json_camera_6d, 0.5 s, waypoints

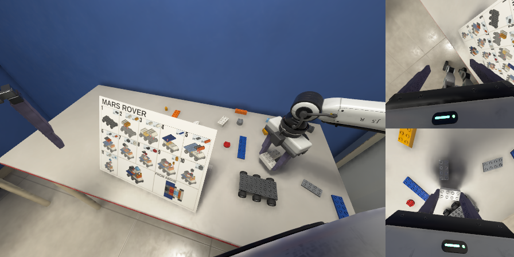R 294 119 575, 0 68 73, 36 68 -63, 63. L -341 64 289, 0 68 73, 71 -52 48, 128. Base. Head -15 47. Camera 566, 0 -68 -73
{"right": {"position": [0.294, 0.119, 0.575], "rotation": [0.932, -0.269, 0.243, 0.362, 0.683, -0.634], "gripper": 0.063}, "left": {"position": [-0.341, 0.064, 0.289], "rotation": [-0.709, -0.514, 0.484, 0.706, -0.520, 0.482], "gripper": 0.128}, "base": [0.000, 0.000, 0.000], "head": [-0.262, 0.821]}

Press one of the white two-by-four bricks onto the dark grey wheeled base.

{"right": {"position": [0.200, 0.166, 0.530], "rotation": [0.978, 0.155, -0.138, -0.208, 0.713, -0.669], "gripper": 0.053}, "left": {"position": [-0.341, 0.064, 0.289], "rotation": [-0.709, -0.514, 0.483, 0.706, -0.520, 0.481], "gripper": 0.128}, "base": [0.000, 0.000, 0.000], "head": [-0.260, 0.821]}
